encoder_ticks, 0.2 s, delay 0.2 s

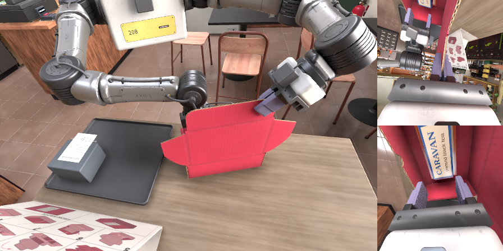R joints 79 6 -90 80 80 -83 -10, 527 76 971, 1 7 -100, 100 -10 1, 62. L joints 87 39 -82 67 128 -80 112, 633 195 1137, -11 -70 -71, 99 -10 -6, 2. Torso joints 383. Camera 917 -16 1434, -68 10 -72, 23 97 -8
2946,2115,1019,2960,2954,1109,1935,62,3043,2487,1115,2816,3509,1137,3325,2,383

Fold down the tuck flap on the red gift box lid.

2851,2333,1094,3171,2930,1292,1902,62,3043,2487,1115,2814,3509,1136,3325,0,383
